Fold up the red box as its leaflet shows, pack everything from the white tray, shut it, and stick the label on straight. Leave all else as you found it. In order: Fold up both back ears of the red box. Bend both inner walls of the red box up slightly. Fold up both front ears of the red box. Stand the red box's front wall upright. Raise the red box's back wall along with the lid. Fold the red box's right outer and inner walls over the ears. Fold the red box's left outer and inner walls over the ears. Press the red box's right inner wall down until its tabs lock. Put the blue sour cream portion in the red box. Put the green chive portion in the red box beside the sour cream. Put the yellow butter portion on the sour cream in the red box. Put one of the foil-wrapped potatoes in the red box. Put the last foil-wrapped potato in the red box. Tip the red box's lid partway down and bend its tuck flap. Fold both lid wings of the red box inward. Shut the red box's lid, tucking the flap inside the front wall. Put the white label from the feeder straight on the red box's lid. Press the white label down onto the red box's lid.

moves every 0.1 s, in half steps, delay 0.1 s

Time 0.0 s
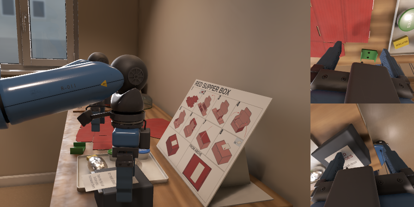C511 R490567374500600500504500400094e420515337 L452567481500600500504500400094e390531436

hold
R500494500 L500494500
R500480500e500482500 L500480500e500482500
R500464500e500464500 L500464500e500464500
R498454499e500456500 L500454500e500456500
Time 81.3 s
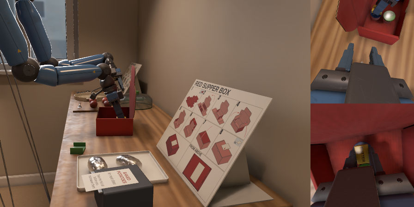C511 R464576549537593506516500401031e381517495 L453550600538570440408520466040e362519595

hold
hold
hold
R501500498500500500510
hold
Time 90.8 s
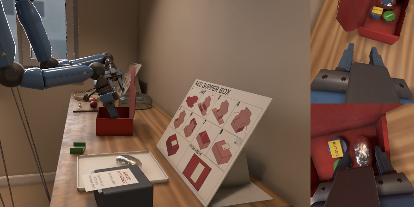C511 R461570531537593506515501401058e371521485 L453550600538570440408520466040e362519595

R505432429497520501500
R512470393499534502500
R517494376500538500500
R520506373500538500500
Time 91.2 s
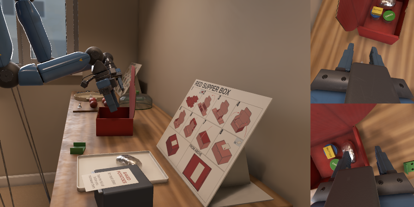C511 R462558513537593500498501400067e370522482 L453550600538570440408520466040e362519595

R524512374500536500500
R528514376498536499500
R530514376497538501500
R532514377498538499500
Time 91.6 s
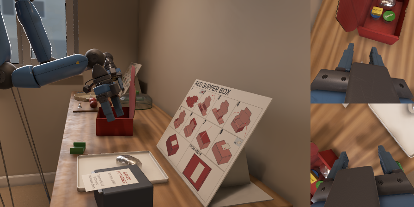C511 R468560486536593490470501405073e369522478 L453550600538570440408520466040e362519595

R534516376498538499500
R534514376498538499500
R533514378498536499500
R532514381500534500500
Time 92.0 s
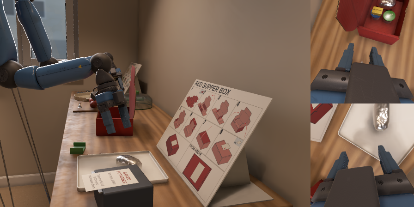C511 R475564459531593480444500417073e377521475 L453550600538570440408520466040e362519595

R528512393500532500500
R522510418498526499500
R511504457498514499500
hold
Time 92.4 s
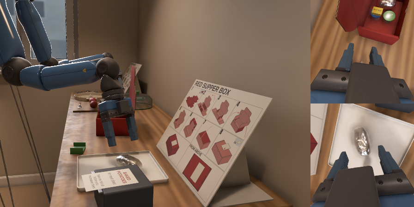C511 R481566438526593474428501430073e387517470 L453550600538570440408520466040e362519595

R500498500
hold
R503510497500498500500
R511546489499492502500
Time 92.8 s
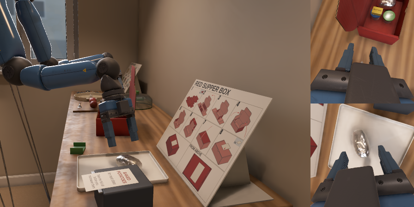C511 R481567438526593473428500431073e387517469 L453550600538570440408520466040e362519595

R517572483497488501500
R520574482498492499500
R517558483501496498497
R508530490
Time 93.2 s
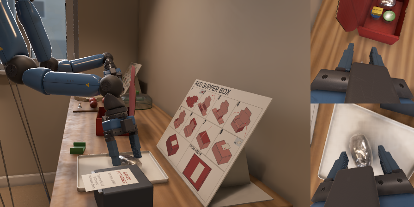C511 R485581434527593474432499426073e391515467 L453550600538570440408520466040e362519595

R501508498
R499500502500500500497
hold
R500498500500500500497
